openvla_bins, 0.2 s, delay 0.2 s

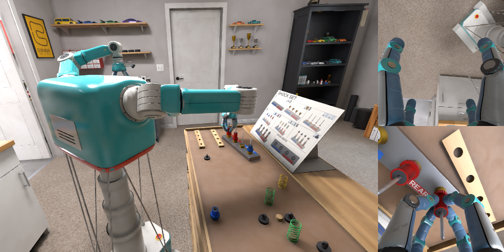R 226 20 975, 3 93 37, -34 -34 88, 14, tips 0 -13 122, 13 0 122, 0 14 122, -14 0 122. L -438 -277 1127, 3 93 36, 83 18 -52, 126, tips 0 73 123, 73 0 123, 0 -73 123, -73 0 123. Base. Camera 1327, -4 -93 -37

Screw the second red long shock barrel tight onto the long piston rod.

128 128 128 128 129 128 1 128 127 129 129 128 129 128 130 129 127 128 129 128 128 128 128 128 128 255 128 128 128 128 128 128 128 128 128 128 128 128 128 128 128
